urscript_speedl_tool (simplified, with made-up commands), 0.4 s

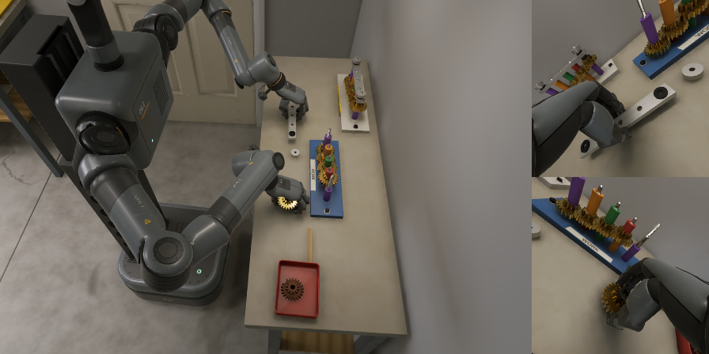R 68 958 576, 1 100 0, 100 -1 -7, 49, tips 16 13 124, 27 80 125, 6 78 125, -15 72 121. L 96 955 924, 0 100 0, -100 0 5, 20, tips 17 -27 123, 25 -64 125, 6 -64 124, -14 -65 121. Base. Camera 981, 0 82 57, 100 0 0

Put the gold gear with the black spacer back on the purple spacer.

right: speedl(in_tool([0.003, 0.013, -0.089, 0.00, 0.00, 0.00]), a=5)
right: rq_move(164)
right: set_thumb([0.001, 0.003, -0.001])
right: set_index([0.000, 0.000, 0.000])
right: set_middle([0.000, 0.000, 0.000])
right: set_ring([0.000, 0.000, 0.000])
left: speedl(in_tool([0.000, 0.000, 0.000, 0.00, 0.00, 0.00]), a=5)
left: rq_move(242)
left: set_thumb([0.000, 0.000, 0.000])
left: set_index([0.000, 0.000, 0.000])
left: set_middle([0.000, 0.000, 0.000])
left: set_ring([0.000, 0.000, 0.000])
set_base([0.000, 0.000, 0.000])
